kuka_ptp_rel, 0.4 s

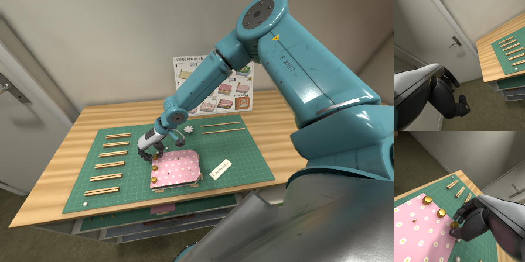R joints 121 28 -143 107 95 -8 7, 476 -95 59, 0 0 -100, 43 90 0, 21, tips 15 28 125, 24 64 125, 7 65 125. L joints 59 109 -18 123 104 -77 26, 362 417 355, 0 0 -100, -100 0 0, 13, tips 17 -27 107, 17 -67 108, 6 -44 74. Torso joints 284. Base. Head -37 47. Camera 141 -48 519, 54 -41 -73, -60 -80 0

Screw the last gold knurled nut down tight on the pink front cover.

R: PTP_REL {A1 -9.16, A2 6.86, A3 13.80, A4 -3.34, A5 9.95, A6 -12.44, A7 -22.95}
R: GRIP(21.1)
R: SET_thumb({thumb_x 0.1, thumb_y 1.1, thumb_z -0.6})
L: PTP_REL {A1 0.04, A2 -0.02, A3 0.06, A4 -0.07, A5 0.05, A6 -0.09, A7 -0.04}
